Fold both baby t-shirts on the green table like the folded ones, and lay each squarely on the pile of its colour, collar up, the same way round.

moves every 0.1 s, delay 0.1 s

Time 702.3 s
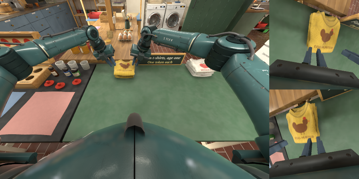C550 R503588378470593522595529507021e569532310 L470588377530593520595471493021e413536304 E500550

R496502527509500499506 L502502527506500501505
R496503526510501499500 L502502527507500501500
R496504526510501500500 L502505526507500501500
R496507525509501500500 L502508524506499501500
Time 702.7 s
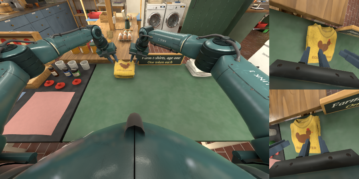C550 R502590390472589535596527510029e562535310 L471589389529591528596472490028e421537307 E500550

R496510523508500499503 L502511521505499501504
R497512517507500499500 L501511516504500501500
R498509511505501499500 L500510511504500501500
R499506505 L500506505
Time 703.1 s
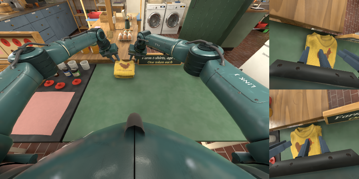C550 R500594398472586544596525512032e555539310 L472593397528590534596474489032e428540309 E500550

R500502501501500500500
R500500500 L500500500
hold
hold
